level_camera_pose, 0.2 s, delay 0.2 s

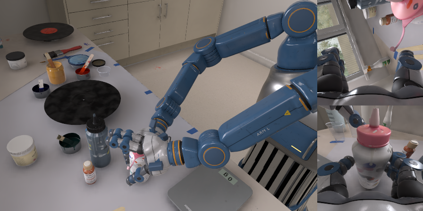R -23 582 460, -38 21 -90, -92 0 39, 61, tips 0 -43 116, 15 41 118, -15 41 118. L -60 480 379, -95 31 6, 29 94 -19, 115, tips 0 72 116, 15 -71 117, -15 -71 117. Camera 655, 3 62 78, 100 -5 0
R494646365462521410408500539061t500500500i500500500m500500500 L485620345405531506529594481115t500500500i500500500m500500500

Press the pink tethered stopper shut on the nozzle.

R494645365461521410408500539041t500509499i500493499m500493499 L483621346405531506529594481115
